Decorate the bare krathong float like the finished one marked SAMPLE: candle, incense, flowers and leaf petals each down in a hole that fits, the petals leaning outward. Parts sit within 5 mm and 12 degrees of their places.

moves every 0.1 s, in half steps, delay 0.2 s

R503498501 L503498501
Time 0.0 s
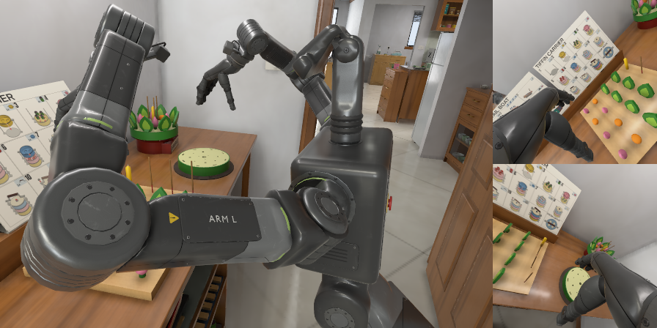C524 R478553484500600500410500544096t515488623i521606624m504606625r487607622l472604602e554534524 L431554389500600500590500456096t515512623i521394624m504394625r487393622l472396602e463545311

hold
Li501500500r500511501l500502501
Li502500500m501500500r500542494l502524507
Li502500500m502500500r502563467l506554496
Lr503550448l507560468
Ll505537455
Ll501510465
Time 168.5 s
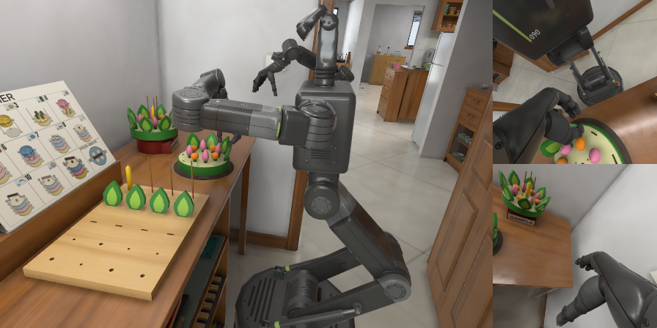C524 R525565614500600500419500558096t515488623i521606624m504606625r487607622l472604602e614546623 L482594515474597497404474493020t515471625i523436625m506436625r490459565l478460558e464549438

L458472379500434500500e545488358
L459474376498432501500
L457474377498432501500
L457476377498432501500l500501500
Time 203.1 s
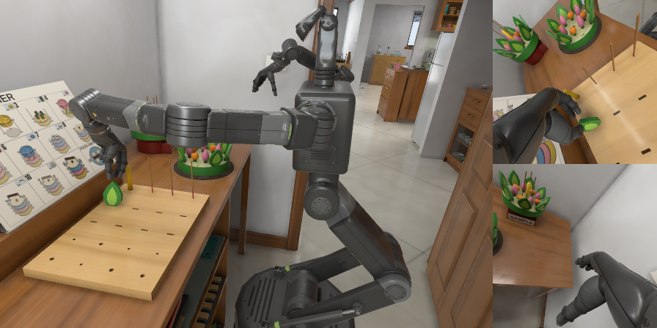C524 R525565614500600500419500559096t515488623i521606624m504606625r487607622l472604602e614547623 L405608457495596472482472406020t515470625i524435626m507436625r490460566l478461559e469552417

L499528491t500494500i500506500m500505500
Li500506500m500505500
Lt500495500i500507500m500505500
L502498499t500495500i500506500m500505500
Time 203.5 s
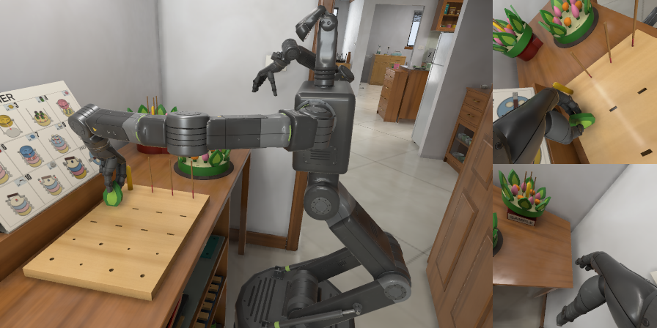C524 R525565614500600500419500559096t515488623i521606624m504606625r487607622l472604602e614547623 L404615456495596472482472406010t515466625i524441626m507440625r490460566l478461559e469555417

Lt500495500i500507500m500505500
L501498497t500496499i499503499m500501499
Lt501491497i498505498m499503498r500500499l501500499
Lt502485494i498507496m499505497r500500497l501500497
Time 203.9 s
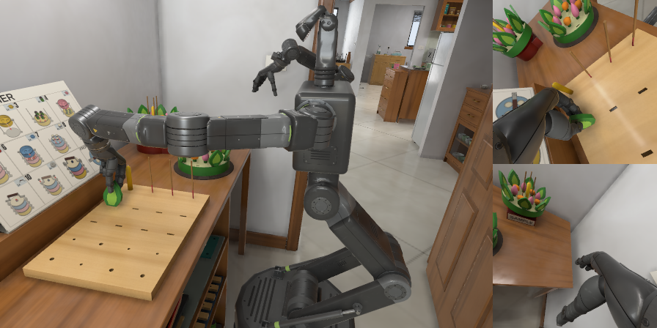C524 R525565614500600500419500559096t515488623i521606624m504606625r487607622l472604602e614547623 L405614456495596472482472406005t515465626i525445627m507443626r490460566l478461559e469555416

Lt502482493m499506497
L499494498t502484494i499507496r500500497l501500497
L500468500i498508496r500500497l501500498
L500436500502494499500t502486495l500500498
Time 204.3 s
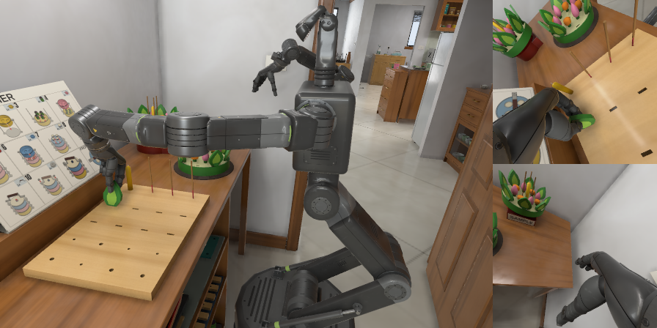C524 R525565614500600500419500559096t515488623i521606624m504606625r487607622l472604602e614547623 L405614456495596472482472406004t515463624i524444626m506444625r490460563l479461557e469555416

L503400501502476499500r500500497l500500498e509448489
L504382502500454500500
L507384507500436500500r500499497l500499498
L508398512502426499500
